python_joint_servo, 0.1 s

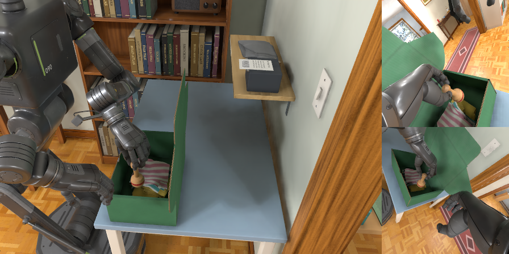R joints 43 106 -58 124 109 -38 -29, 315 -380 1035, 0 0 -100, 77 64 0, 44, tips 15 17 124, 21 76 125, 4 76 125, -13 77 121, -28 79 110. L joints 36 -2 -69 107 4 -84 43, 350 -175 953, 15 -10 -98, -80 57 -17, 17, tips 16 -31 124, 21 -62 125, 4 -65 125, -12 -59 122, -27 -61 109. Torso joints 380. Base. Camera 616 -801 1623, -11 78 -62, 99 15 1
right.servo_j([0.756, 1.844, -1.009, 2.168, 1.910, -0.669, -0.499])
right.gripper.move(0.044)
right.move_thumb(0.015, 0.017, 0.124)
right.move_index(0.021, 0.076, 0.125)
right.move_middle(0.004, 0.076, 0.125)
right.move_ring(-0.013, 0.077, 0.121)
right.move_little(-0.028, 0.079, 0.110)
left.servo_j([0.635, -0.038, -1.209, 1.863, 0.061, -1.462, 0.744])
left.gripper.move(0.017)
left.move_thumb(0.016, -0.031, 0.124)
left.move_index(0.021, -0.062, 0.125)
left.move_middle(0.004, -0.065, 0.125)
left.move_ring(-0.012, -0.059, 0.122)
left.move_little(-0.027, -0.061, 0.109)
torso.move(0.380)
base.move(0.000, 0.000, 0.000)

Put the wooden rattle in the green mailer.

right.servo_j([0.756, 1.844, -1.009, 2.169, 1.909, -0.669, -0.498])
left.servo_j([0.671, -0.057, -1.263, 1.806, 0.066, -1.428, 0.805])
left.gripper.move(0.002)
left.move_thumb(0.016, -0.041, 0.122)
left.move_index(0.021, -0.058, 0.124)
left.move_middle(0.004, -0.060, 0.123)
left.move_ring(-0.012, -0.058, 0.122)
